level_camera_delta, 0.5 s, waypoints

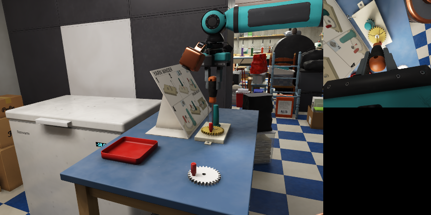R 187 145 846, -1 100 -1, 77 0 -63, 31. Camera 347, -1 25 97, 100 5 0

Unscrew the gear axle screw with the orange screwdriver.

R496502500501354501491
